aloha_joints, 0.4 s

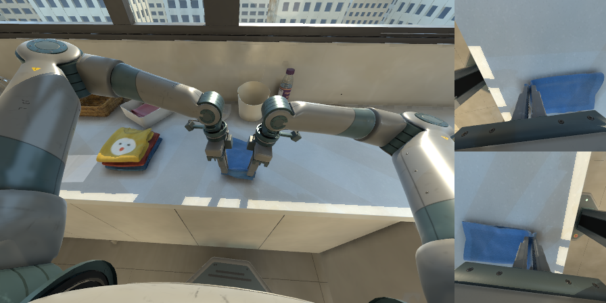R joints 83 29 -83 123 86 -88 7, 477 -47 45, 0 14 -99, -100 6 1, 12. L joints 103 28 -108 122 95 -66 -2, 477 52 46, -2 -14 -99, 100 -6 -1, 8. Torso joints 670. Base. Head 6 48. Camera 135 8 523, 67 7 -74, 10 -99 0
[1.804, 0.490, -1.887, 2.131, 1.656, -1.147, -0.036, 0.07, 1.446, 0.509, -1.454, 2.140, 1.502, -1.534, 0.115, 0.09, 0.670, 0.000, 0.000, 0.000, 0.100, 0.829]

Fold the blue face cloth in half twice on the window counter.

[1.831, 0.481, -1.838, 2.007, 1.795, -1.216, -0.171, 0.05, 1.492, 0.501, -1.415, 2.034, 1.596, -1.568, 0.026, 0.07, 0.670, 0.000, 0.000, 0.000, 0.100, 0.829]
